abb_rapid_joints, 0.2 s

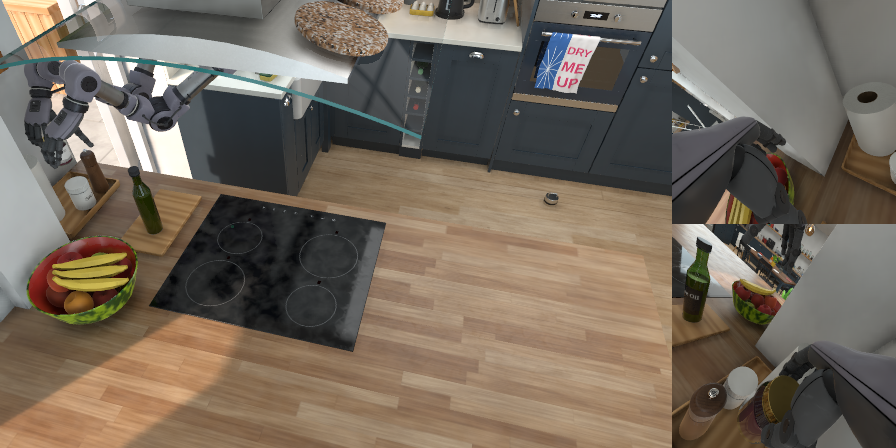R joints 36 -11 100 16 -104 -32, 587 -126 241, 2 3 -100, 72 70 4, 61, tips 16 9 124, 24 84 125, 5 86 125, -14 79 121, -35 80 109. L joints 48 -19 95 -20 -105 -2, 615 155 347, 0 0 -100, -100 0 0, 96, tips 15 12 123, 26 -105 124, 5 -106 125, -16 -106 122, -40 -102 103. Torso joints 690. Base. Camera 900 1522 1192, -51 -50 -70, -70 71 0
T_ROB_R: MoveAbsJ [35.7,-11.3,99.6,15.6,-104.3,-31.9], vmax, fine, tool0;
T_ROB_R: g_MoveTo 61.1;
T_ROB_R: Set_thumb [15.7,9.2,124.3];
T_ROB_R: Set_index [23.9,84.3,125.4];
T_ROB_R: Set_middle [5.0,86.4,125.4];
T_ROB_R: Set_ring [-13.7,79.3,121.5];
T_ROB_R: Set_little [-34.9,79.6,109.4];
T_ROB_L: MoveAbsJ [47.7,-19.5,94.8,-19.9,-105.3,-1.7], vmax, fine, tool0;
T_ROB_L: g_MoveTo 96.0;
T_ROB_L: Set_thumb [15.0,12.0,123.1];
T_ROB_L: Set_index [25.9,-105.4,124.4];
T_ROB_L: Set_middle [5.0,-106.2,125.3];
T_ROB_L: Set_ring [-16.1,-106.4,121.7];
T_ROB_L: Set_little [-39.7,-102.0,103.2];
Set_torso [689.7];
Set_base [0.0,0.0,0.0];

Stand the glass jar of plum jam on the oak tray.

T_ROB_R: MoveAbsJ [32.8,-11.5,96.6,13.9,-99.9,-34.5], vmax, fine, tool0;
T_ROB_R: g_MoveTo 46.4;
T_ROB_R: Set_thumb [17.2,40.7,118.4];
T_ROB_R: Set_index [22.9,67.5,123.5];
T_ROB_R: Set_middle [5.0,75.1,123.1];
T_ROB_R: Set_ring [-13.8,76.3,121.6];
T_ROB_R: Set_little [-35.3,79.4,109.4];
T_ROB_L: MoveAbsJ [47.7,-19.5,94.8,-19.9,-105.2,-1.6], vmax, fine, tool0;
Set_base [-0.2,0.0,0.0];
